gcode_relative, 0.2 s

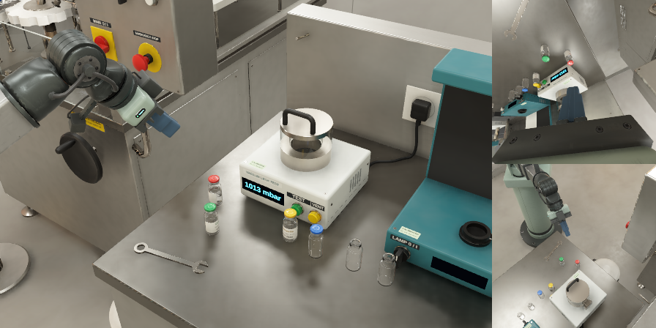R 813 386 220, 51 32 -80, -37 92 13, 0. Camera 840 -425 727, 10 80 -60, 99 -16 -4

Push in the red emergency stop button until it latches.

G91 G1 X-25.1 Y33.6 Z0.7 A2.1 B-6.2 C3.5 S0.4
